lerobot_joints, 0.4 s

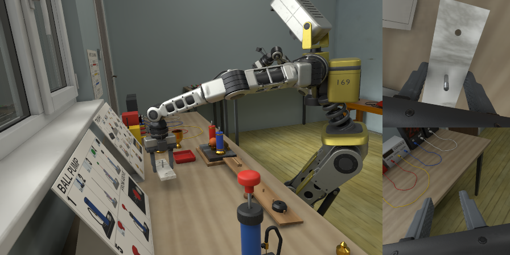R joints 18 57 15 138 -132 93 35, 436 -352 315, 84 -8 -53, -9 -100 0, 40. L joints 90 50 -118 44 -70 71 -55, 523 504 61, 0 0 -100, -71 -70 0, 53. Torso joints 339. Base. Camera -46 1327 463, 45 -86 -25, -89 -45 -8
{"right_j1.pos": 17.9, "right_j2.pos": 56.7, "right_j3.pos": 14.9, "right_j4.pos": 138.1, "right_j5.pos": -132.3, "right_j6.pos": 92.9, "right_j7.pos": 34.5, "right_grip.pos": 36, "left_j1.pos": 90.4, "left_j2.pos": 50.3, "left_j3.pos": -117.6, "left_j4.pos": 44.3, "left_j5.pos": -69.7, "left_j6.pos": 71.4, "left_j7.pos": -54.6, "left_grip.pos": 49, "t1.pos": 338.6, "forward.pos": 0.0, "left.pos": 0.0, "turn_left.pos": 0.0}

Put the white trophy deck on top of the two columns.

{"right_j1.pos": 17.8, "right_j2.pos": 56.7, "right_j3.pos": 15.0, "right_j4.pos": 138.1, "right_j5.pos": -132.3, "right_j6.pos": 92.8, "right_j7.pos": 34.5, "right_grip.pos": 36, "left_j1.pos": 91.6, "left_j2.pos": 50.8, "left_j3.pos": -117.6, "left_j4.pos": 45.1, "left_j5.pos": -70.2, "left_j6.pos": 72.3, "left_j7.pos": -54.3, "left_grip.pos": 39, "t1.pos": 338.7, "forward.pos": 0.0, "left.pos": 0.0, "turn_left.pos": 0.0}
